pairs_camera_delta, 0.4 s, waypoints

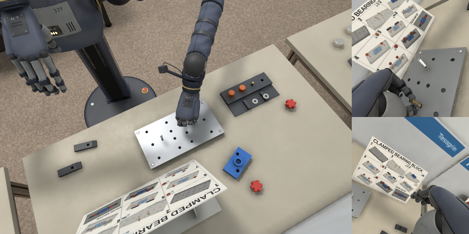R -273 -115 529, 5 41 91, 26 87 -41, 96, tips 15 -12 123, 21 106 124, 4 106 125, -13 107 122, -28 104 102. L 25 16 834, 2 49 87, 23 -85 47, 0, tips 15 -37 123, 17 -57 125, 6 -46 63, -10 -43 56, -22 -42 51. Base. Camera 825, -5 -41 -91

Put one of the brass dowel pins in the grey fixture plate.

R: position x=+0 y=+0 z=+0 | L: position x=+1 y=+4 z=+9 rotation rx=-0.3 ry=-0.1 rz=+0.0 thumb thumb_x=+2 thumb_y=-9 thumb_z=-3 index index_x=+2 index_y=+9 index_z=-3 middle middle_x=+0 middle_y=+1 middle_z=+1 ring ring_x=+0 ring_y=+0 ring_z=+0 little little_x=+0 little_y=+0 little_z=+0
